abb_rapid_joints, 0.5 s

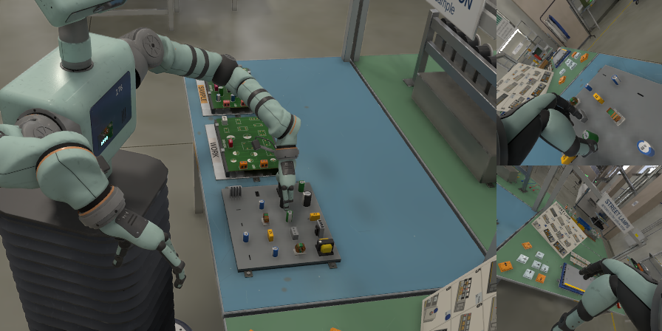R joints 54 131 -41 118 133 -62 32, 366 -434 422, 0 0 -100, 100 0 0, 81, tips 13 -10 103, 18 89 104, 3 90 105. L joints 37 57 -47 99 96 -58 -12, 457 197 68, 0 -1 -100, -45 89 0, 27, tips 12 -12 105, 13 -67 106, 5 -36 62. Torso joints 310. Base. Camera 635 -942 1040, -19 78 -60, 96 27 4
T_ROB_R: MoveAbsJ [53.8,131.2,-41.4,118.0,132.9,-62.2,32.3], vmax, fine, tool0;
T_ROB_R: g_MoveTo 80.6;
T_ROB_R: Set_thumb [12.6,-10.3,103.3];
T_ROB_R: Set_index [17.8,89.0,104.3];
T_ROB_R: Set_middle [3.4,89.6,105.3];
T_ROB_L: MoveAbsJ [37.2,57.1,-46.9,99.4,95.5,-58.1,-12.1], vmax, fine, tool0;
T_ROB_L: g_MoveTo 26.7;
T_ROB_L: Set_thumb [12.2,-12.2,104.9];
T_ROB_L: Set_index [12.9,-66.7,105.6];
T_ROB_L: Set_middle [5.3,-36.2,62.5];
Set_torso [310.1];
Set_base [0.0,0.0,0.0];

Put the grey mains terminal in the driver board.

T_ROB_R: MoveAbsJ [54.0,131.5,-41.6,118.2,133.1,-62.1,32.2], vmax, fine, tool0;
T_ROB_L: MoveAbsJ [44.4,44.0,-50.6,85.3,91.5,-58.7,-12.4], vmax, fine, tool0;
T_ROB_L: g_MoveTo 26.8;
T_ROB_L: Set_thumb [12.4,-11.9,104.9];
T_ROB_L: Set_index [12.9,-66.8,105.6];
T_ROB_L: Set_middle [5.3,-36.2,62.6];
Set_base [0.0,-0.2,0.0];
